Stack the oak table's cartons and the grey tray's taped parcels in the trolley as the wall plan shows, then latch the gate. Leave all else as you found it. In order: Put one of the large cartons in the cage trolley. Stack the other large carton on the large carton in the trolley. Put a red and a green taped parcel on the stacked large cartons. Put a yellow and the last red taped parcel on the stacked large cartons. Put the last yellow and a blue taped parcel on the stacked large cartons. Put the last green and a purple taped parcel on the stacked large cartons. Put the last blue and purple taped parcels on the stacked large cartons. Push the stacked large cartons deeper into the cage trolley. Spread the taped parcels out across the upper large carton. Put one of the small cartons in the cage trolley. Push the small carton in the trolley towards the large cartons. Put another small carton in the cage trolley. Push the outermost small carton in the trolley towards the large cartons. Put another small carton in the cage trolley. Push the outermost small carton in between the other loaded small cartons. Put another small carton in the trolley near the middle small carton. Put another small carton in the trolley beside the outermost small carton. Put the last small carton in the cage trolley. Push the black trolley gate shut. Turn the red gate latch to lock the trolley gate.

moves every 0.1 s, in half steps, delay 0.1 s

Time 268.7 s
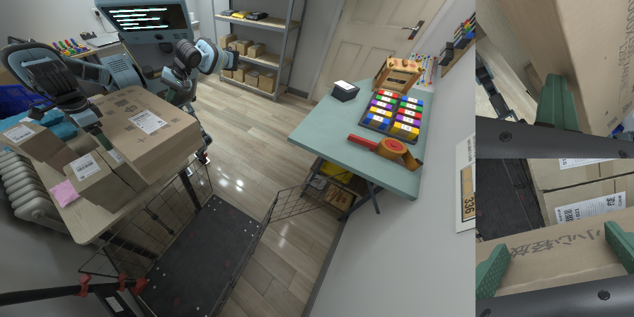C551 R381603354492600498424495565104e327554405 L425601407441578482424438482000e491587481

hold
hold
B501500500
B503500501
B504501501
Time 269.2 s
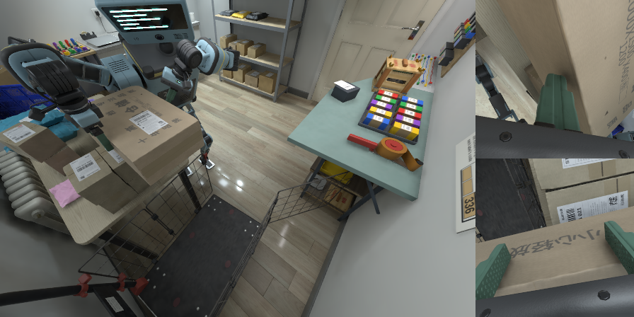C551 R381603354492600498424495565104e328554405 L426601407441578482424438482000e492587480

B505501501
B507502501
B508502502
B509502502
B509502502
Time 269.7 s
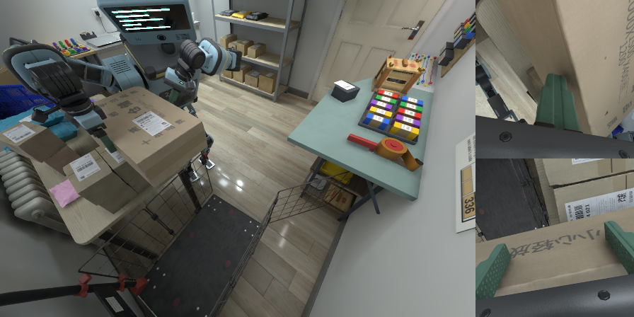C551 R385603351492600498423495564104e331554403 L430601405441578482424438482000e494587479

B509502502
B510502503
B510502503
B510502502
B510503502
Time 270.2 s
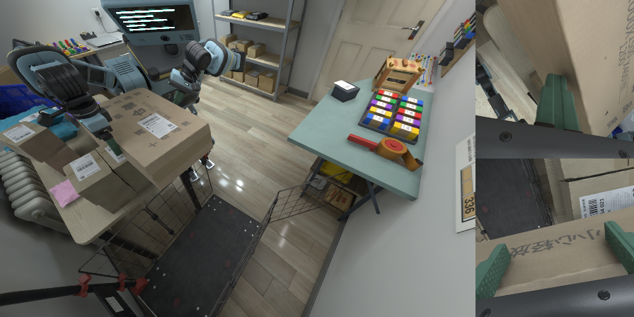C551 R391603348492600498423495563104e337554399 L435601402441578481424438481000e499587477

B509503502
B508502502
B508501502
B507501501
B506501501
